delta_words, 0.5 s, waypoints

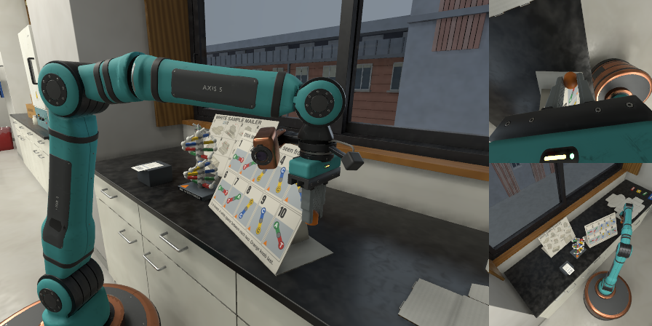R 136 259 510, 0 100 0, -74 0 -68, 24. Base. Camera 1231, 0 28 96, 100 1 0

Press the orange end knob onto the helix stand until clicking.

R left 120 up 73 away 154 tipaway 0 close 10
